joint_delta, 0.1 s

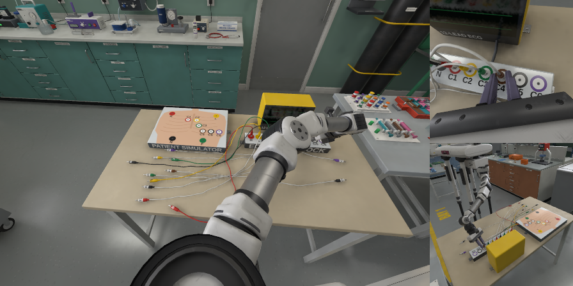R joints 39 93 117 45 103 73 84, 714 -580 888, 55 4 -83, 9 -100 1, 17. Torso joints 685. Base. Camera 247 -17 1475, 66 -15 -74, -22 -98 0

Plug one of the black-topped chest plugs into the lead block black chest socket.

R499502500506500502497509
